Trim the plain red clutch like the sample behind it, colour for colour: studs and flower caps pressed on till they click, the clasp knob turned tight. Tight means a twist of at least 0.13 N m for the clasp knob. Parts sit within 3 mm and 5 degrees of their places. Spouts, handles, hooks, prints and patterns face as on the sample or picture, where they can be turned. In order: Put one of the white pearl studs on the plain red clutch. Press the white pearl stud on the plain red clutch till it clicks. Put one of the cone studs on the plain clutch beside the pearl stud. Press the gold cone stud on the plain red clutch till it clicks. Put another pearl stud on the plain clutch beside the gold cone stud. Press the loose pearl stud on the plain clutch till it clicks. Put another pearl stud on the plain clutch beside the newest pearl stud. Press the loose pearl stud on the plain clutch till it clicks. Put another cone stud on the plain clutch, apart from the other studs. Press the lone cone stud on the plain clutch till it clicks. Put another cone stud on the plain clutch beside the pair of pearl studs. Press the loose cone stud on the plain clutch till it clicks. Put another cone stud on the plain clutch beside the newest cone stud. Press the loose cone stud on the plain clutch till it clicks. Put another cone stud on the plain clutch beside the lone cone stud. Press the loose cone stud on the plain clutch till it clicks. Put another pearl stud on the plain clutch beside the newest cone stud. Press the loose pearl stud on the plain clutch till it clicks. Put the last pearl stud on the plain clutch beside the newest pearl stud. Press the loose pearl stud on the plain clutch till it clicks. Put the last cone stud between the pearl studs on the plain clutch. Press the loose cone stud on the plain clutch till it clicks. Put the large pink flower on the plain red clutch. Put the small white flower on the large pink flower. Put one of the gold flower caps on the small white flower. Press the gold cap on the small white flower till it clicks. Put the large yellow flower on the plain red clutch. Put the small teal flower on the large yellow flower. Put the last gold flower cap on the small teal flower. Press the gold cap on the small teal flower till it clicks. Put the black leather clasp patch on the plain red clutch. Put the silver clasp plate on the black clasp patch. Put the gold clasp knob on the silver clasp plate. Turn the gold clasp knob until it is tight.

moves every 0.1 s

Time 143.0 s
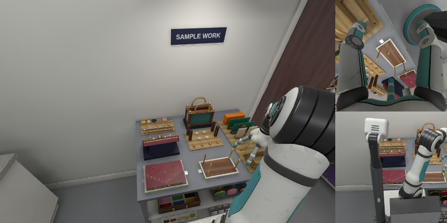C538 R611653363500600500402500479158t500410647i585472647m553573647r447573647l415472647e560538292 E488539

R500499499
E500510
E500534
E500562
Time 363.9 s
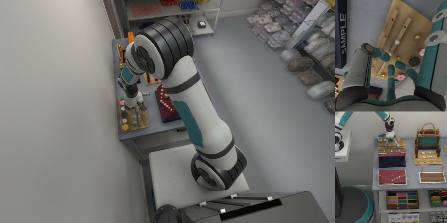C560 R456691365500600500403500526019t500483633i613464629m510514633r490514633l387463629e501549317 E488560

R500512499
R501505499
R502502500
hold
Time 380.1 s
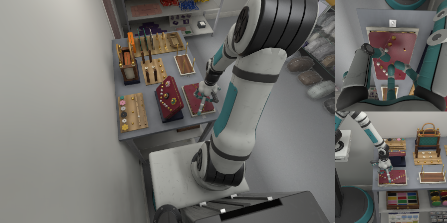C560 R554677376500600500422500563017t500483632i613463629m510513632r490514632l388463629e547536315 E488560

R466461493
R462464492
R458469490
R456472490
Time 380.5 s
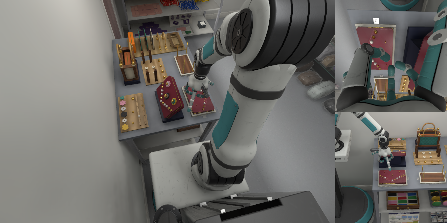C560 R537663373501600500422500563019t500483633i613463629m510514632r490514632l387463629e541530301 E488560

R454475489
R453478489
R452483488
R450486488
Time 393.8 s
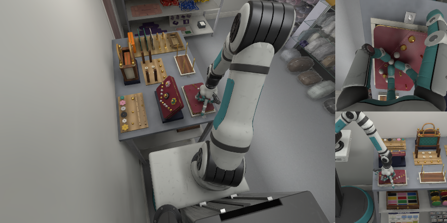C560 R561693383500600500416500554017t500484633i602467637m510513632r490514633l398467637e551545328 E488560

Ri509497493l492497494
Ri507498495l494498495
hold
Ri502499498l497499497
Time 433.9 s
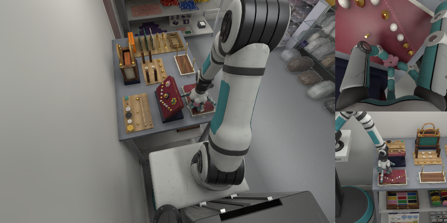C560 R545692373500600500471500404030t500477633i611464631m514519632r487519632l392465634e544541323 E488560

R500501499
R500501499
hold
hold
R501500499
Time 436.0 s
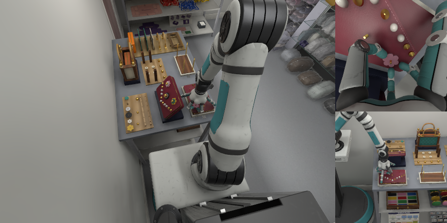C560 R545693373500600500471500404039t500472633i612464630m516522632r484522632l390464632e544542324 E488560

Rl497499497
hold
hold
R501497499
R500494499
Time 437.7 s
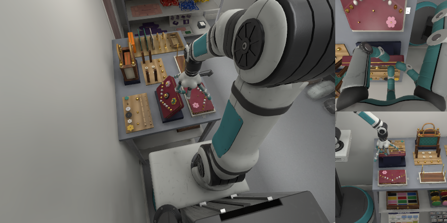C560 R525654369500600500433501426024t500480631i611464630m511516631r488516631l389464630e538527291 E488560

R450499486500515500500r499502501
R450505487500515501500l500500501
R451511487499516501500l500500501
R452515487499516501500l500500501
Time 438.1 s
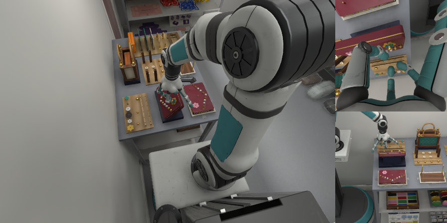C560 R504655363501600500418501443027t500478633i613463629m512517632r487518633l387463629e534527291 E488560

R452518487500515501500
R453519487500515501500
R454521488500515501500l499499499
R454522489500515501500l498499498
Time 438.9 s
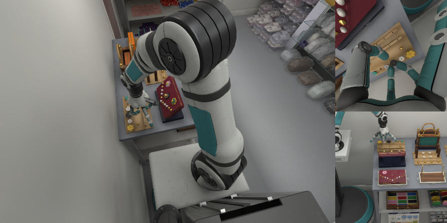C560 R464674353501600500403501476028t500478633i613463629m512517632r487518633l387463629e511536304 E488560

R459529490
R462530491
R471529492
R480526494
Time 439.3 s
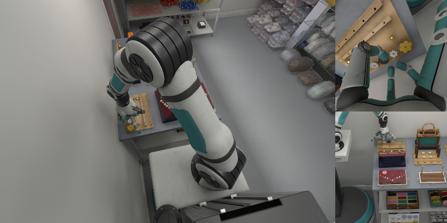C560 R448687349501600500403501475028t500478633i613463629m512517632r487518633l387463629e498546308 E488560

R490519497
R496511499
R500505499
R501502499
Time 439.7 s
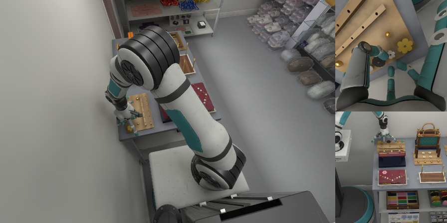C560 R444694348500600500403500475028t500478633i613463629m512517632r487518633l387463629e493550310 E488560

hold
hold
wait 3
R502498500
hold
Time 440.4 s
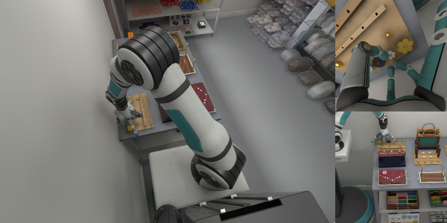C560 R444694348500600500403500475028t500478633i613463629m512517632r487518633l387463629e493550310 E488560

hold
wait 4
R501504499500501500500
R501510499500502500500
R501512499500502500500
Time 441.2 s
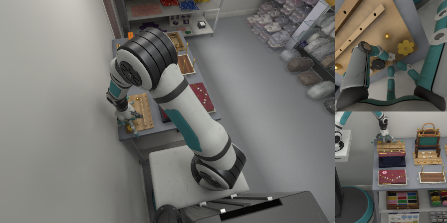C560 R444697348501600500403500477028t500478633i613463629m512517632r487518633l387463629e492551311 E488560

R501510500
R501507500501501501500
R502504499
R502502499500500500500
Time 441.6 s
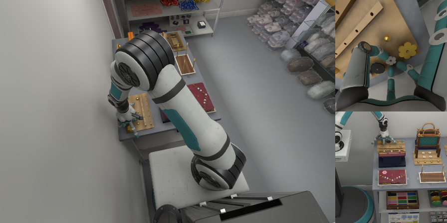C560 R445700348500600500402500478028t500478633i613463629m512517632r487518633l387463629e491553312 E488560

R501500499
hold
Rt500502500m499499500r501499500
Rt500505500m497496500r503496500
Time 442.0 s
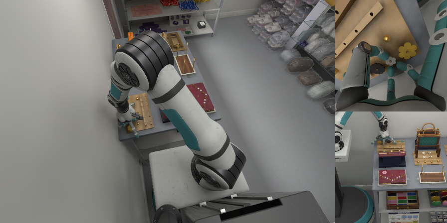C560 R445700348500600500402500478026t500479633i613463629m512517632r487517633l387463629e491553312 E488560

hold
Rt500505500m497496500r503496500
Rt500500499m500499500r500500499
Rt500500499i499500501m500500499r500500499l502501502
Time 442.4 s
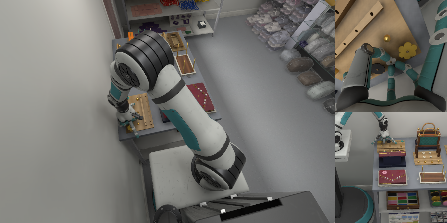C560 R445700348500600500402500478020t500482633i613463629m510514633r489515633l387463629e491553312 E488560

Ri498500502l503501503
Ri498501502l503501503
Ri497501503
hold
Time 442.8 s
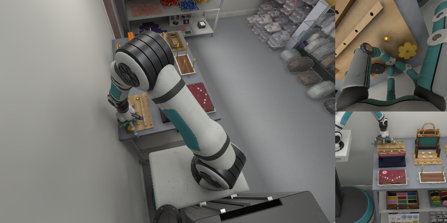C560 R445700348500600500402500478021t500482632i610464631m510514632r489515632l390464632e491553312 E488560

hold
R501497500
R501495500i499500501l500500499
R501493499
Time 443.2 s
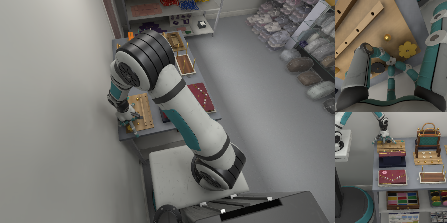C560 R445699348500600500402500478021t500482633i609464632m511515632r489515632l391465633e491553312 E488560

R502491499
R504484499500499500500
R508475501500497500500
R518466503500496500500
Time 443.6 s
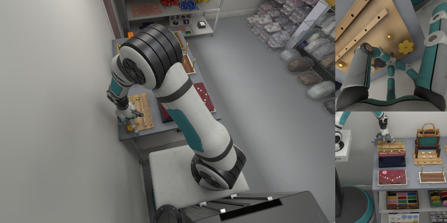C560 R447691349500600500403500475021t500482632i609464633m511515632r489515632l394466635e495549310 E488560

R528461506500495500500
R537461507500494500500
R542464508500493500500
R545467509500493500500
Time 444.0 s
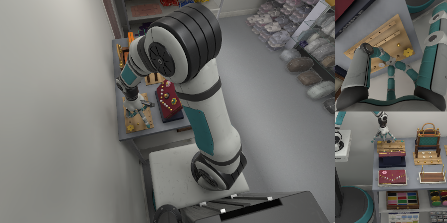C560 R462675352499600500406499467021t500482632i609464633m511515632r489515632l394466635e509538304 E488560

R546470510500493499500
R548473511500494499500
R549475511500494499500
R550477511500494500500
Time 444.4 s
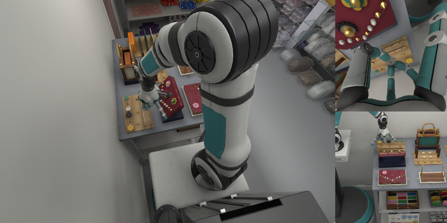C560 R482664357500600500409500458021t500482633i609464633m511515632r489515632l394466635e523531298 E488560

R551480511500493500500
R552483512500493499500
R553485513500494499500
R553488513500494499500
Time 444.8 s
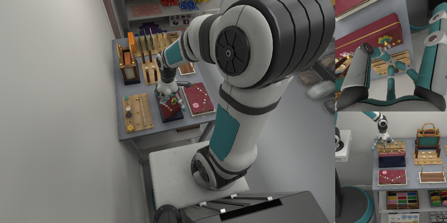C560 R504657363499600500414499449021t500482633i609464633m511515632r489515632l394466635e533527292 E488560

R554492512500493499500
R554497513500493499500
R554503513501494499500
R553511513501494499500
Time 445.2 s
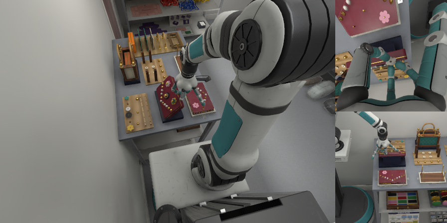C560 R526657368499600500419499441021t500482633i609464633m511515632r489515632l394466635e538527292 E488560

R550519512500493499500
R544530511500493499500
R535538509501494499500
R523541506501495499500
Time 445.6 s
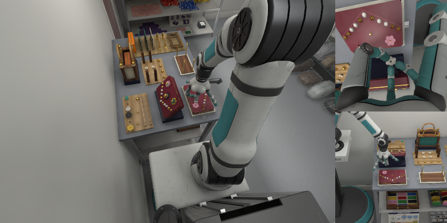C560 R543670372500600500425500434021t500482633i609464633m511515632r489515632l394466635e542530303 E488560

R513537503500496499500
R506527501
R502516499501499500500
R501508499
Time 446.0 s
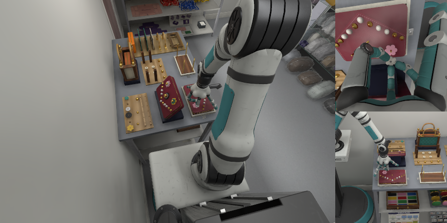C560 R545681373500600500427500431021t500482632i609464633m511515632r489515632l394466635e543535313 E488560

R500503499
R500501499
hold
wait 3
Rm499499499
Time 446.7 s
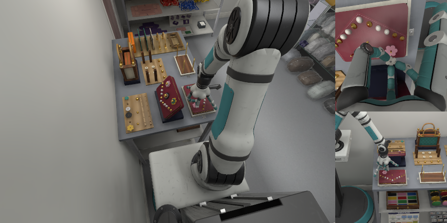C560 R545681373500600500427500431021t500482632i609464633m511515632r489515632l394466635e543535314 E488560

hold
hold
hold
hold
hold
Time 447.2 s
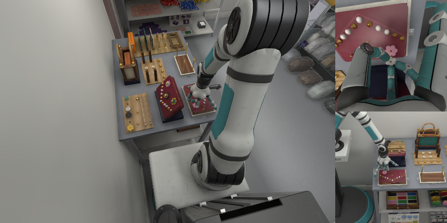C560 R545681373500600500427500431021t500482633i609464633m510514632r489515632l394466635e543535314 E488560

R500505498
R500510498
R500514499
R501514500
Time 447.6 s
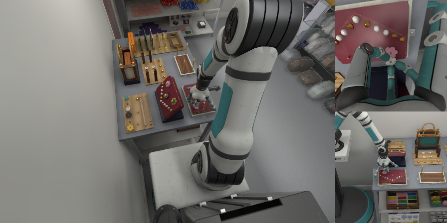C560 R545685373500600500427500431021t500482633i609464633m510514632r489515632l394466635e543537317 E488560

R501513499
R501509499
R501506499
R501503499
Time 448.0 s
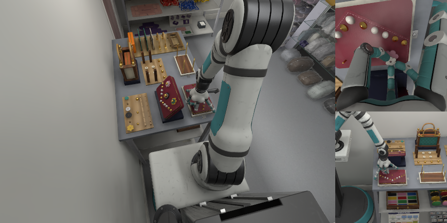C560 R545690373500600500427500431021t500482633i609464633m510514632r489515632l394466635e543539321 E488560

R500501499
R500500499
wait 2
R501500499
R501501500
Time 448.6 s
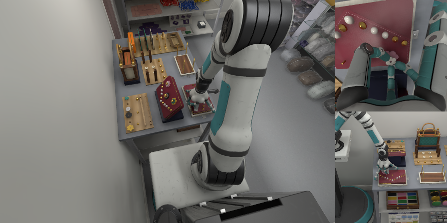C560 R545690373500600500427500431021t500482633i609464633m510514632r489515632l394466635e543540321 E488560

R501502500
R501502499m500499500
R501502499
R500501499
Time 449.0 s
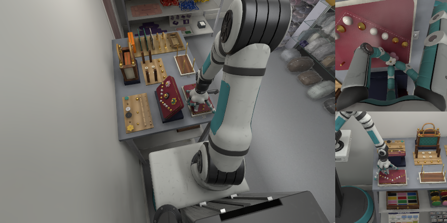C560 R545692373500600500427500431021t500482633i609464633m511514632r489515632l394466635e544540322 E488560

hold
R500500499
hold
hold
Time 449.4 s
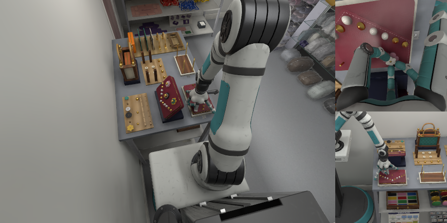C560 R545692373500600500427500431020t500482633i609464633m511514632r489515632l394466635e543541323 E488560

hold
hold
R500500499
R500501499
